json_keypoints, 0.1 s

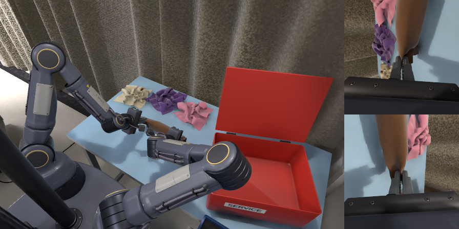R 475 -154 91, 79 0 -62, 62 1 79, 4. L 473 58 91, 78 1 -62, -62 -1 -78, 3. Base. Camera -55 -451 868, 58 38 -72, 55 -84 0
{"right": {"points": [380.7, -154.8, 165.5, 467.8, -154.3, 82.1, 482.5, -154.1, 100.8]}, "left": {"points": [379.3, 56.6, 166.0, 465.9, 57.6, 82.2, 480.3, 57.9, 100.2]}, "base": [0.0, 0.0, 0.000]}

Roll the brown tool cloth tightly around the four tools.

{"right": {"points": [370.1, -154.6, 153.8, 461.4, -153.9, 75.3, 474.1, -153.8, 93.1]}, "left": {"points": [368.9, 55.9, 155.5, 459.9, 57.1, 76.6, 472.2, 57.3, 93.6]}, "base": [-0.1, 0.0, 0.000]}
